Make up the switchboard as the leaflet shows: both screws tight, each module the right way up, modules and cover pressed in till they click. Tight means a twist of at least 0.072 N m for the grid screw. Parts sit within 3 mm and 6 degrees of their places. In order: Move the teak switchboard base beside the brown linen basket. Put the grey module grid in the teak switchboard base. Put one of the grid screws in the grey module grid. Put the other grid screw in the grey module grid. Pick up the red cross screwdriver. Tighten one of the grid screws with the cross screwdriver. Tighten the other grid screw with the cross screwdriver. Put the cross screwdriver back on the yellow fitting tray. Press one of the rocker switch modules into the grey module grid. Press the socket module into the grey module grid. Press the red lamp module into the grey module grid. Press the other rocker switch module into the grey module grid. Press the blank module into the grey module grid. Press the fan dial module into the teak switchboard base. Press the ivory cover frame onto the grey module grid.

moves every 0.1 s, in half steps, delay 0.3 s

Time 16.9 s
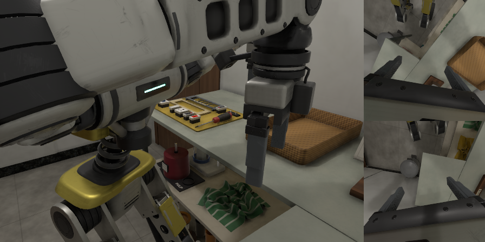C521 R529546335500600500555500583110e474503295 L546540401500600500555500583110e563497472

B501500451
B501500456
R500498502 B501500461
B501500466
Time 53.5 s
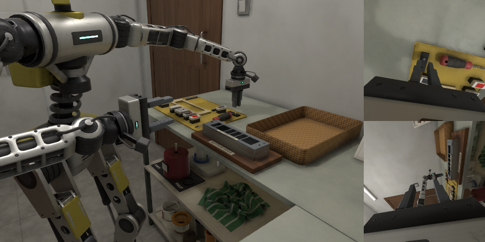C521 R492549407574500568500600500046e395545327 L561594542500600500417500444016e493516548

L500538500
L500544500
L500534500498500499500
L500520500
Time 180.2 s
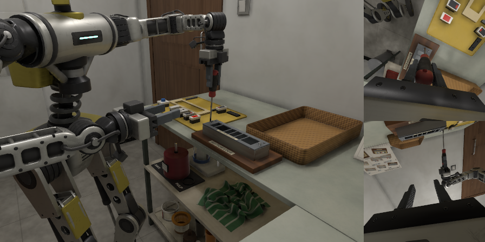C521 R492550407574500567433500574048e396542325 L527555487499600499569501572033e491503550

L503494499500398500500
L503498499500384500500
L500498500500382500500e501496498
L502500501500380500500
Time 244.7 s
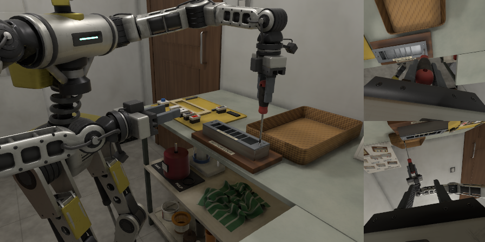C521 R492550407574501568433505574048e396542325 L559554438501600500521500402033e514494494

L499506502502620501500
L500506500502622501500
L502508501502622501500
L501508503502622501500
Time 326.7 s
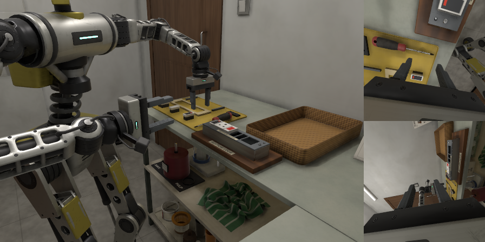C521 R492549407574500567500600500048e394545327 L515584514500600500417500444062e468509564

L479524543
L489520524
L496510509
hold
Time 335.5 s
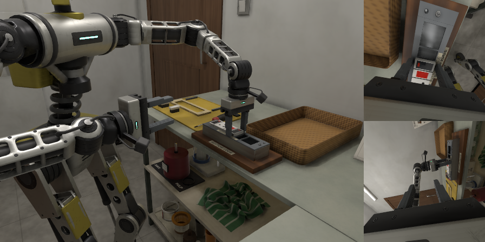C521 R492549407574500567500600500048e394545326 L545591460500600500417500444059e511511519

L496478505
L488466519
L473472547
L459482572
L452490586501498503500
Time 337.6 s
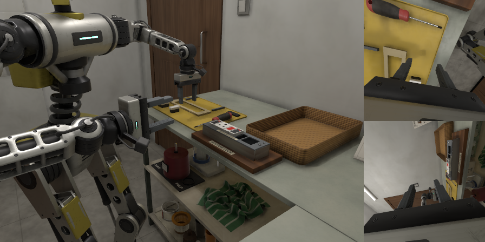C521 R492549407574500567500600500048e394545326 L502584532500600500418500443062e443510569

L461518568
L473520547e469502492
L485518527
L496510511
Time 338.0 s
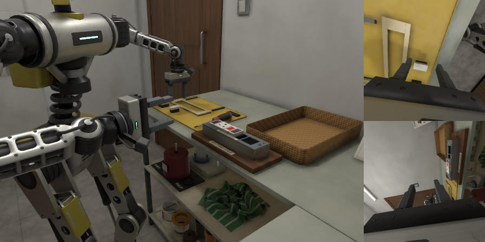C521 R492549407574500567500600500048e394545326 L491587551500600500418500443062e425509567

hold
hold
L500512500
L500526500500502500500
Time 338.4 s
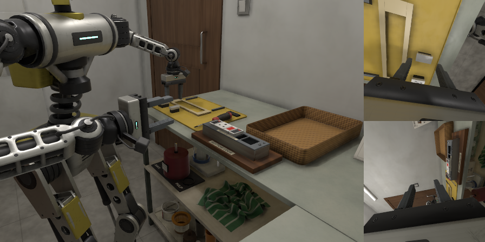C521 R492549407574500567500600500048e394545326 L487590558500600500418500443062e420510566

L502536501
L500538500
L500532500
L500524500e508510501
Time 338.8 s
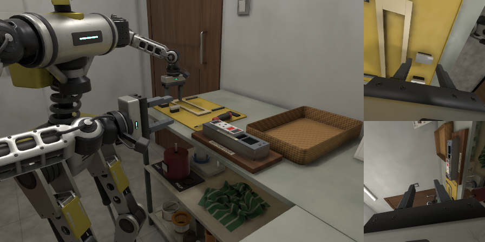C521 R492549407574500567500600500048e394545326 L487593558500600500418500443062e422510566

L500512500
hold
hold
L500500500500500500460
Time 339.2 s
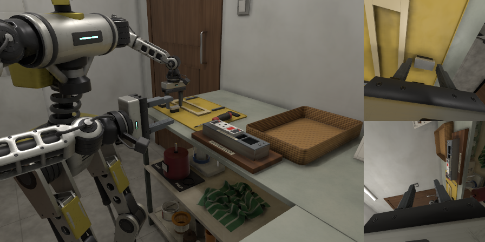C521 R492549407574500567500600500048e394545326 L487600558499600500417499444062e424511567

L500500500500500500460
L500500500500500500460
L500500500500500500490
L500500500500500500490
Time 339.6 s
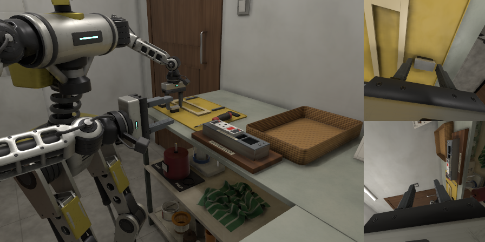C521 R492549407574500567500600500048e394545326 L487601558500600500417500444048e424512567

L500500500500500500490
L501490498
L502470494
L512452479
L528444451e514500503
L541448428
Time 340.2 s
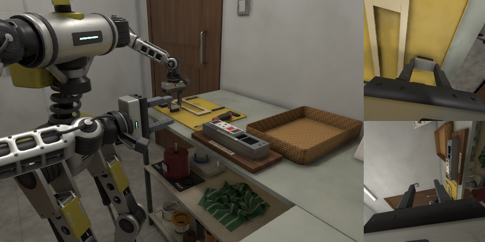C521 R492549407574500567500600500048e394545326 L487599558500600500417500444048e424511567

L550458416
L553468409
L556474406e595504505
L557480404e604502497
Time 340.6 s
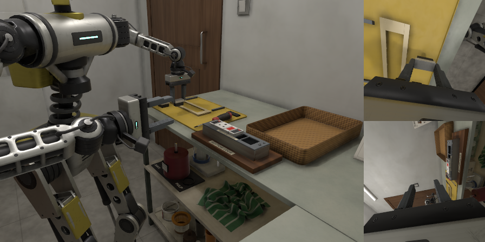C521 R492549407574500567500600500048e394545326 L494588546500600500417500444048e427511568

L557484404e609498489
L555486403
L555488403
L557490404
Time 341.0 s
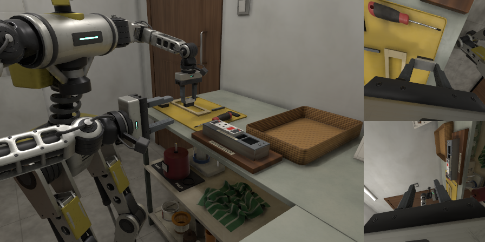C521 R492549407574500567500600500048e394545326 L505583528500600500417500444048e447511569

L557494404
L555496403
L555496401
L557496402e589488419
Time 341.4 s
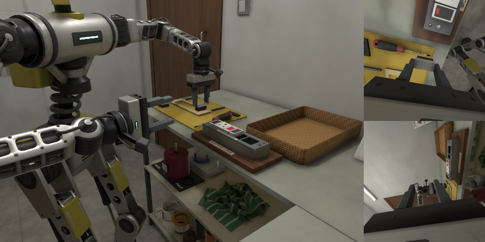C521 R492549407574500567500600500048e394545326 L518580505499600500417500444048e473508562

L557498404e581486413
L557500404
L555502403
L553504407
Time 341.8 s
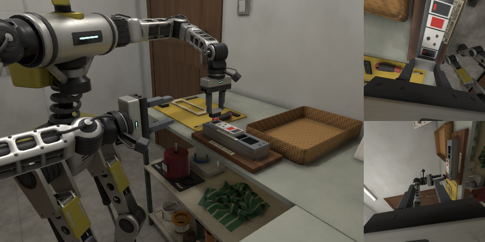C521 R492549407574500567500600500048e394545327 L531580484499600500417500444048e494506546

L552508411
L543512427
L530514451
L516510474
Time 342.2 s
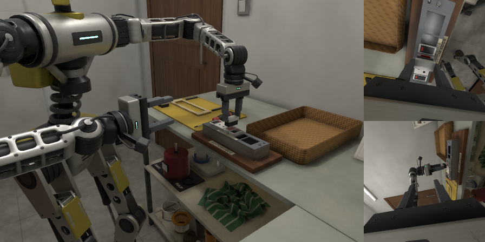C521 R492549407574500567500600500048e394545327 L543580463499600500418499443048e508505527

hold
L503500499501500498500
L501500503
hold
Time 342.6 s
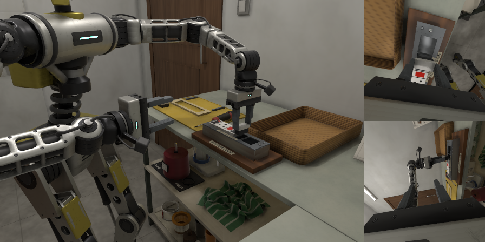C521 R492549407574500567500600500048e394545327 L548583454500600500417500444048e513508514

L499502502
L501506503
L500510504
L500512504
L501512503
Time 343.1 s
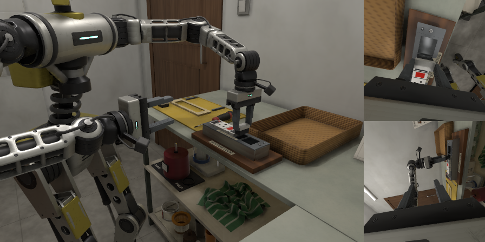C521 R492549407574500567500600500048e394545327 L548583454500600500417500444048e513508513

L502510501498502499500
L501510498
L500510500500500500500
L500512500
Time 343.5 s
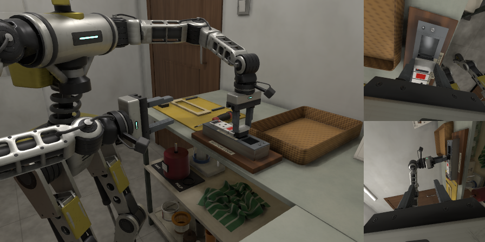C521 R492549407574500567500600500048e394545327 L549585455500600500418500443048e513509514

L499514502
L501514503
L499514502
L499518502
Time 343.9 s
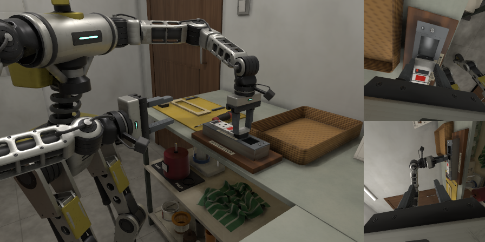C521 R492549407574500567500600500048e394545326 L549587454500600500417500444048e513510513

L499516502
L499516502
L501520503
L501524503
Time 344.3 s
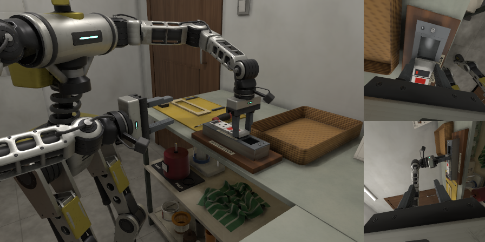C521 R492549407574500567500600500048e394545327 L549589454500600500417500444048e513511513

L499528502
L499526502
L499530502
L502502501
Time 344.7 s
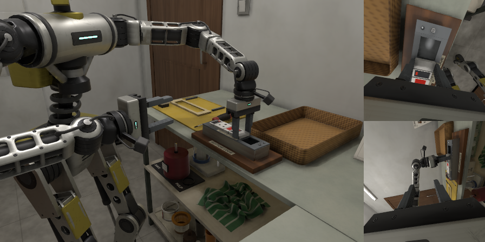C521 R492549407574500567500600500048e394545327 L549591454500600500417500444048e513512513

hold
hold
hold
hold
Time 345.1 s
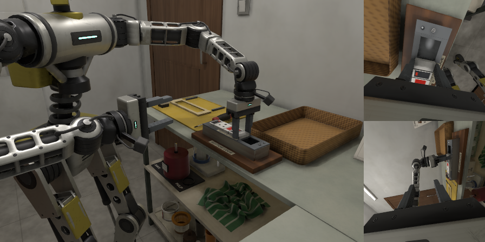C521 R492549407574500567500600500048e394545327 L549591454500600500417500444048e513512512

hold
L499498502
L499496502
hold
hold
